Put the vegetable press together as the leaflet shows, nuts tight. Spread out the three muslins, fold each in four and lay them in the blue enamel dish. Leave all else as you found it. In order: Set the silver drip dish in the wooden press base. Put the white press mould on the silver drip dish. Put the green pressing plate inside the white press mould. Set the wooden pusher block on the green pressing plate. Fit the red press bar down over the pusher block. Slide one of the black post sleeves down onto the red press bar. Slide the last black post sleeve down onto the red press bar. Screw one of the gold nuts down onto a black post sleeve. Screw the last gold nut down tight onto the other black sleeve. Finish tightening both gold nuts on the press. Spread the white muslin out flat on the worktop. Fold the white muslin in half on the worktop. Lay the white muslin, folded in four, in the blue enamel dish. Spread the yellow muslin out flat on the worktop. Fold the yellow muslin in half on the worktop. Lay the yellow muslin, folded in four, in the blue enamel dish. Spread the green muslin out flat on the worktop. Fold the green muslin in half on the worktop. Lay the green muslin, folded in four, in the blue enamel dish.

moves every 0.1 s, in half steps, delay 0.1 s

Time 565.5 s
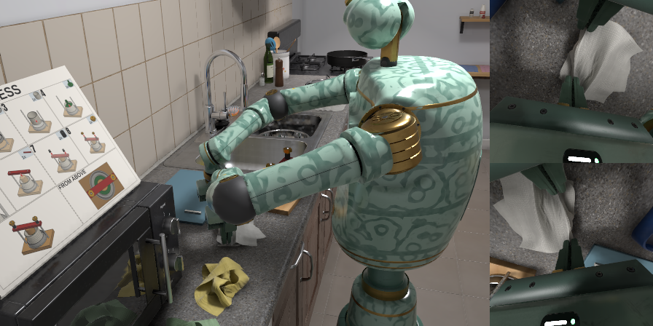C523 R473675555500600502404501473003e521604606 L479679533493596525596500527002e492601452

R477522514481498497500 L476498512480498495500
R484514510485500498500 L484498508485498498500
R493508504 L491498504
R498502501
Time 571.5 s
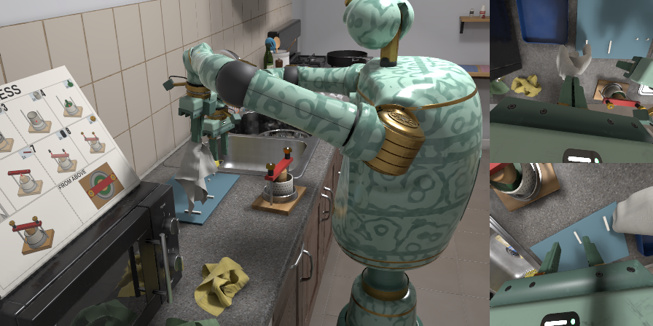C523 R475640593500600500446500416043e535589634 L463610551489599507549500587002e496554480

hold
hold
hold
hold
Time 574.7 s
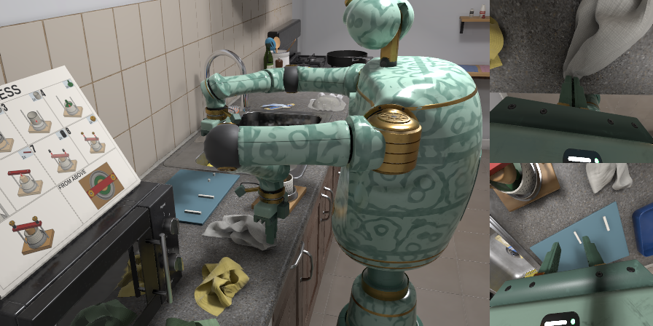C523 R475640593500600500446500416043e535589634 L513675523499600501549500587002e489582465

L513512493
hold
hold
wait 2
R500504484
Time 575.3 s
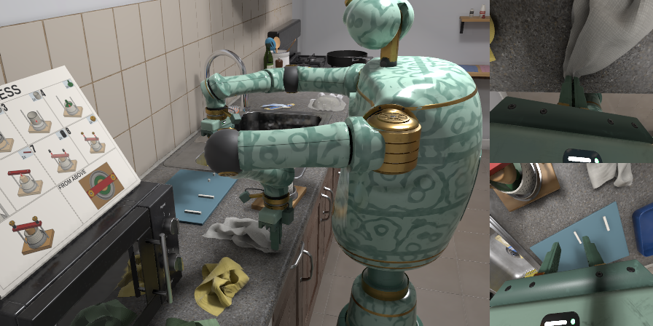C523 R475640593500600500446500416043e535589634 L515678521500600500549500587002e489585465

R497512466501498502500
R494520444501496502500
R492526430500496500500
R492532423500496500500
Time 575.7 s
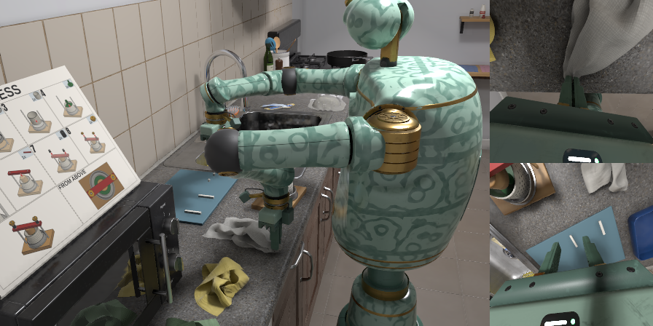C523 R474643585500600500448500415043e530591629 L515678521500600500549500587002e489585465

R493538425500494500500
R493542427
R492542430499496502500
R493546434499496502500
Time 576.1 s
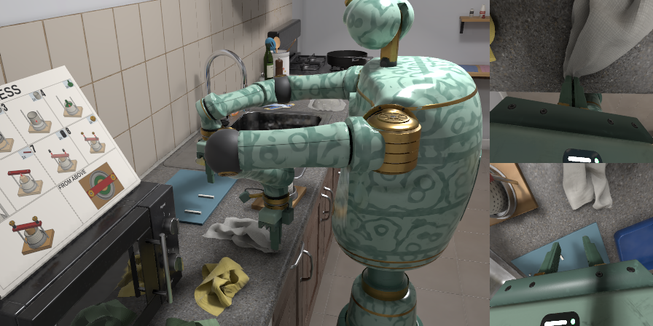C523 R472650571500600500450500413043e526595621 L515678521500600500549500587002e489585465

R495548435
R496554437500496500500
R495554441
R496546453
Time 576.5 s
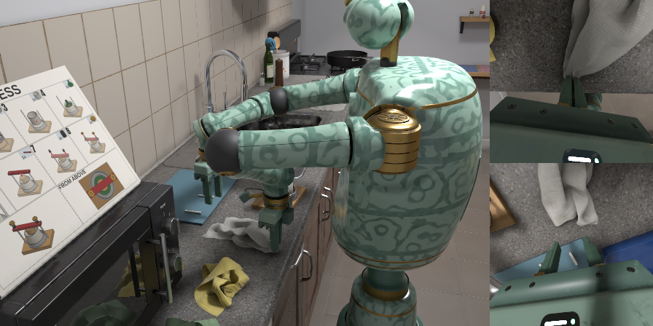C523 R471661557500600500452500412043e522602610 L515678521500600500549500587002e489585465

R498532469499498502500
R500516484
R501504496
hold
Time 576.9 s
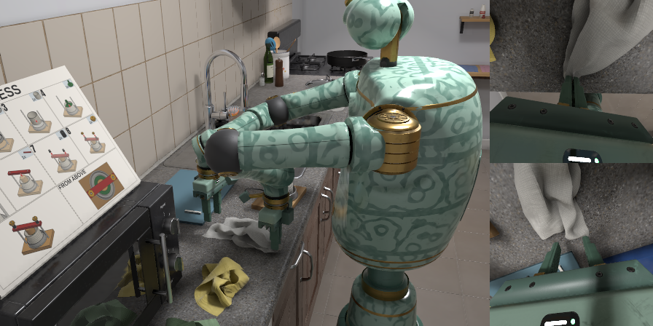C523 R470669550499600500454499411043e521606603 L515678521500600500549500587002e489585465

hold
R499506498
R499514498
R501522496
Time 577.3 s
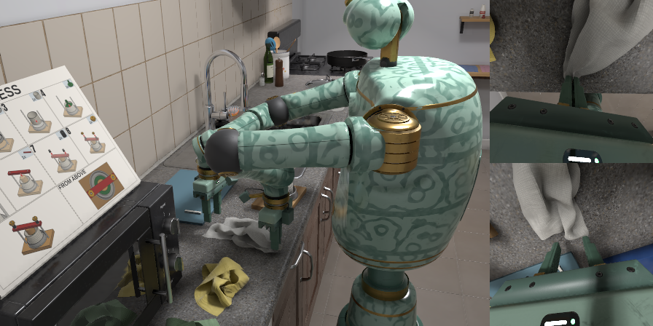C523 R470669549499600499454499411043e521607603 L515678521500600500549500587002e489585465

R501528496499500498500
R501532496
R501530498
R503526497
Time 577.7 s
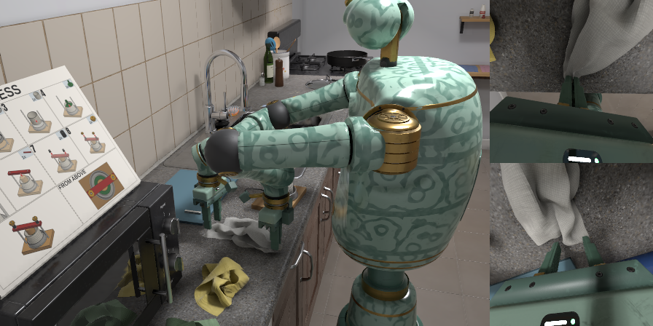C523 R470675548500600499454499411043e521610600 L515678521500600500549500587002e489585465

R502516499
R500508500
hold
hold
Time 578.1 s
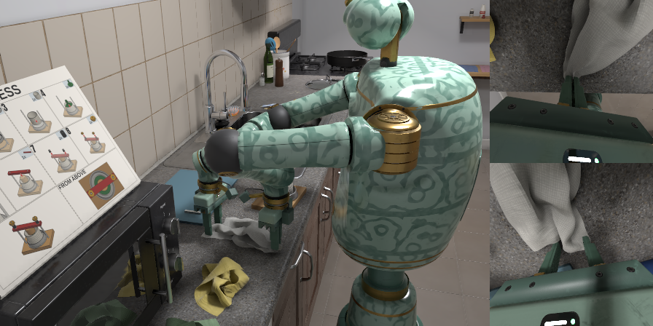C523 R470679548500600499454499411043e522612599 L515678521500600500549500587002e489585465

hold
R502500499
R502504499
R502506499
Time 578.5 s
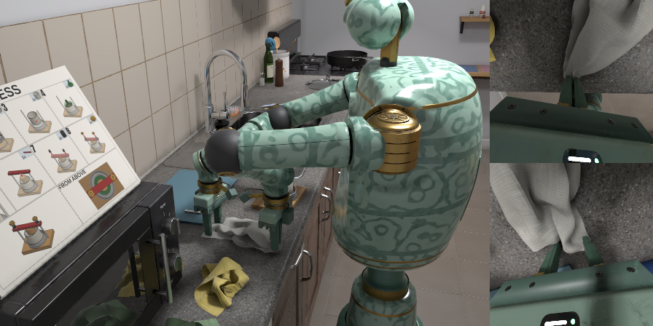C523 R471679548500600499454499411043e522612599 L515678521500600500549500587002e489585465

R500506500
R500506500
R500506500
R502506499502500499500
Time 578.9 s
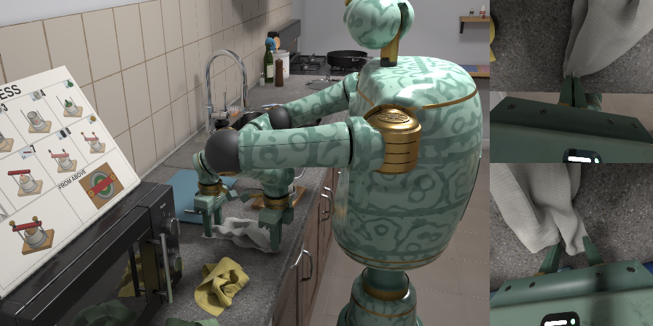C523 R471680548500600499454499411043e522613599 L515678521500600500549500587002e489585465

hold
L500500500
R501506502
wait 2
R501506502500500500492
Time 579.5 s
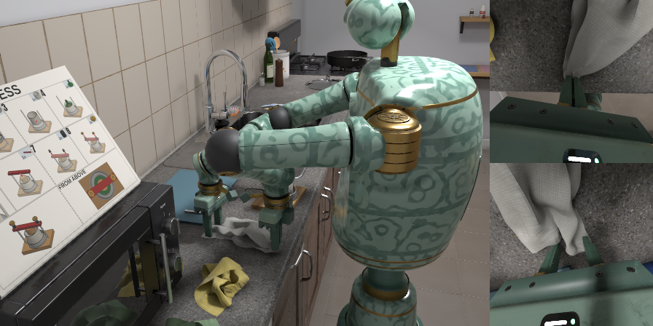C523 R471680548500600499454499411043e522613599 L515678521500600500549500587002e489585465

hold
R502506501502500499490
R502506501502500499503
hold
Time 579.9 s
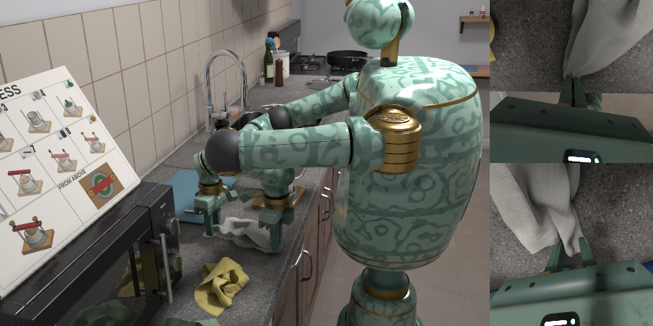C523 R470680548499600499454499411031e522613599 L515678521500600500549500587002e489585465

hold
R501506502501500498493
hold
hold
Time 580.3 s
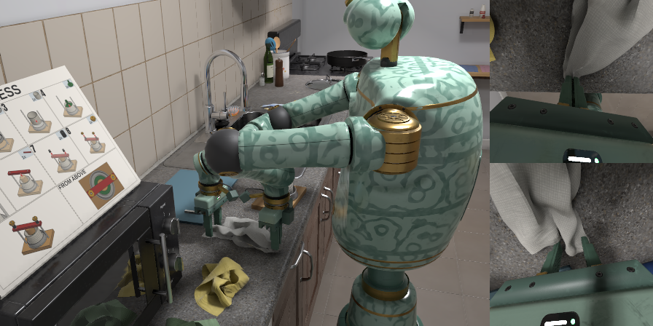C523 R471680548500600499454499411036e522613599 L515678521500600500549500587002e489585465

R502506501502500499503
R502506501502502499497
hold
hold
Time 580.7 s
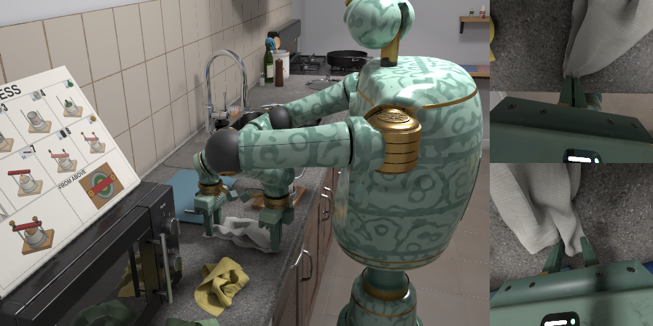C523 R471680548500600499454499411029e522613599 L515678521500600500549500587002e489585465

hold
R501506502500500500496
hold
hold
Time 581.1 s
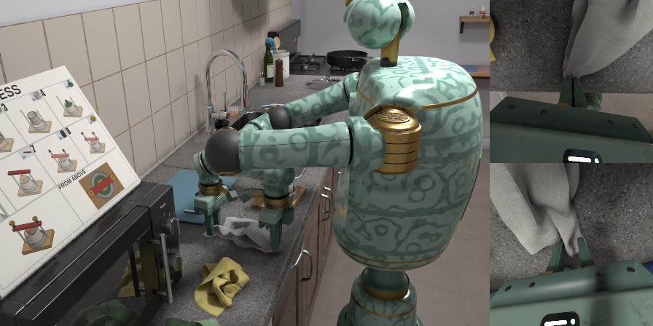C523 R470680548499600499453499412024e522613599 L515678521500600500549500587002e489585465

R501506504501500498500
R503506503501500498495
hold
hold
